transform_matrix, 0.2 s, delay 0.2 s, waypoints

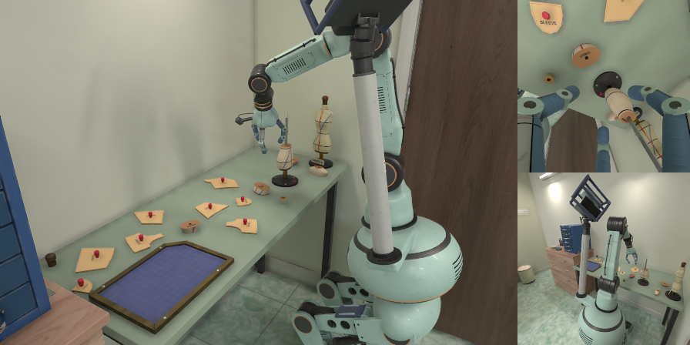R 389 -4 196, 9 -32 -94, 26 -91 33, 73, tips 0 -44 147, 39 22 146, -39 22 146. Base. Camera -317 1100 631, 52 -76 -39, -83 -56 0
matrix: 0.960 0.264 0.094 0.389 0.280 -0.905 -0.319 -0.004 0.001 0.333 -0.943 0.196; gripper: 0.073; thumb: 0.000 -0.044 0.147; index: 0.039 0.022 0.146; middle: -0.039 0.022 0.146
base: 0.000 0.000 0.000

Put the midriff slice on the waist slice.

matrix: 0.589 0.800 0.118 0.414 0.808 -0.577 -0.121 0.171 -0.028 0.167 -0.986 0.157; gripper: 0.072
